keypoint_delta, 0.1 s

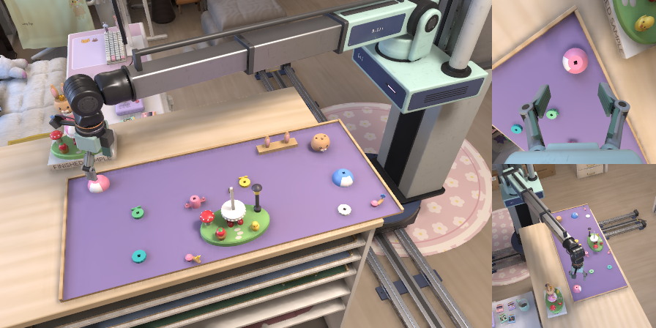R -408 728 730, -15 99 4, 22 -1 98, 76. Base. Camera 1669, -3 71 70, 100 4 0

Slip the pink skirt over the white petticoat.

R473536511492498497501499504
